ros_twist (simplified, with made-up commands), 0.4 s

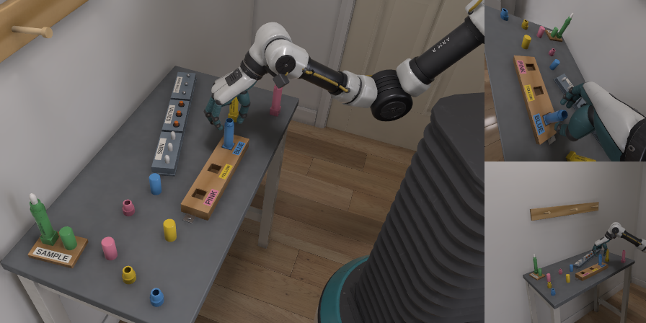R 563 -286 112, -2 -3 -100, 99 16 -2, 39, tips 15 19 124, 24 73 125, 6 74 125, -10 42 60, -22 40 54. Base. Camera 710 558 833, -15 -69 -71, -98 17 5

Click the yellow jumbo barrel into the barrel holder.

twist: {linear: {x: -0.001, y: -0.001, z: 0.010}, angular: {x: 0.00, y: 0.00, z: 0.00}}
gripper: {position: 0.040}
thumb: {thumb_x: 0.000, thumb_y: 0.000, thumb_z: 0.000}
index: {index_x: 0.000, index_y: 0.000, index_z: 0.000}
middle: {middle_x: 0.001, middle_y: -0.003, middle_z: 0.002}
ring: {ring_x: 0.000, ring_y: -0.003, ring_z: 0.014}
little: {little_x: 0.001, little_y: -0.004, little_z: 0.011}
cmd_vel: {linear: {x: 0.000, y: 0.000}, angular: {z: 0.000}}
